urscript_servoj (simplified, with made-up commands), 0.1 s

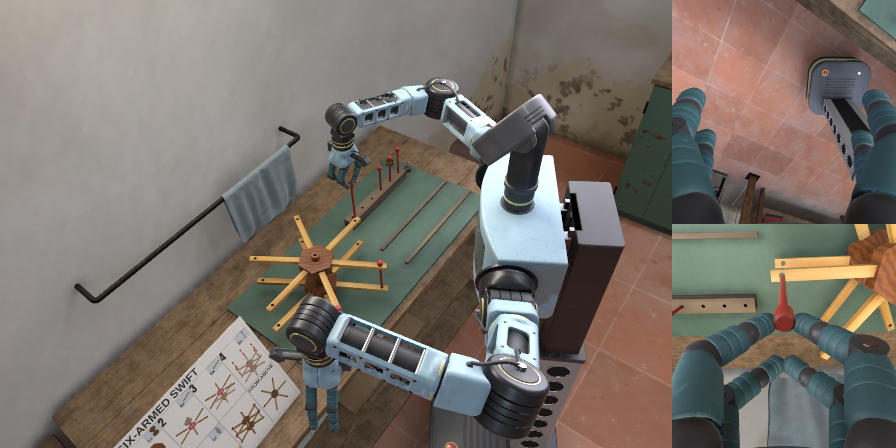R joints 94 60 -84 99 91 -97 -21, 493 -291 341, 5 -1 -100, 50 87 1, 10, tips 19 -13 130, 19 13 131, -19 6 128, -19 -7 128. L joints 2 120 14 98 -57 99 -76, 390 419 482, 0 0 -100, 0 -100 0, 112, tips 19 66 131, 19 -66 131, -19 -66 131, -19 66 131. Torso joints 787. Base. Camera 199 839 1404, 20 -65 -73, -98 -17 -11
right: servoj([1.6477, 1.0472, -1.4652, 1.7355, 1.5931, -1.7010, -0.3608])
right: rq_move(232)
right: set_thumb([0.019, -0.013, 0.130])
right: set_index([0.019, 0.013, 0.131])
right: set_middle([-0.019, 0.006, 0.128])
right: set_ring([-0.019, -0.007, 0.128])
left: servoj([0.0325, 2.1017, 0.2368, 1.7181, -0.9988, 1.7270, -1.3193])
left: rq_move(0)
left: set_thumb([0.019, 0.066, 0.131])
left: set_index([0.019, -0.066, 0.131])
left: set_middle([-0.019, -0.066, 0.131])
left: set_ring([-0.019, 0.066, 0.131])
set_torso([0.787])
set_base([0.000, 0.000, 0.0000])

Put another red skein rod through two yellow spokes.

right: servoj([1.6286, 1.0667, -1.4614, 1.7113, 1.6048, -1.6747, -0.4015])
right: rq_move(255)
right: set_thumb([0.019, -0.004, 0.126])
right: set_index([0.020, -0.002, 0.125])
right: set_middle([-0.019, 0.000, 0.125])
right: set_ring([-0.019, -0.001, 0.125])
